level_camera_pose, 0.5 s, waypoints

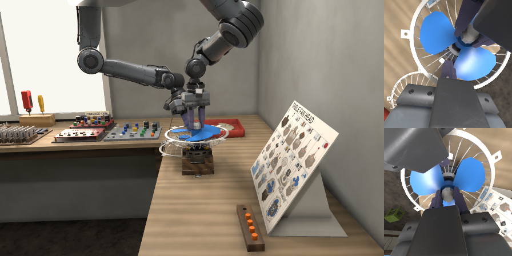R 6 295 1140, 0 100 0, 95 0 31, 30. L -16 329 1213, 31 87 -39, -79 0 -62, 0. Base. Camera 473, -1 26 97, 100 4 0
R502574535500600500595500531030 L496582553531587461421500438000 B500500500

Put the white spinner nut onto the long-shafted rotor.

R502574535500600500570500429041
